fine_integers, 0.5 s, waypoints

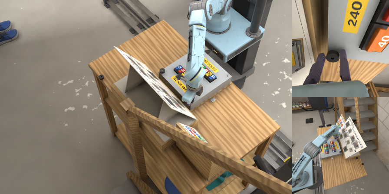R 580 385 84, 1 0 -100, -93 -37 -1, 36. Base. Camera 1253 1090 1613, -27 -47 -84, -81 59 -6
58000,38539,8436,-25991,17534,-94,3607,0,0,0

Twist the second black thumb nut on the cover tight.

58802,38296,8411,-29008,11940,-57,7,0,13,0
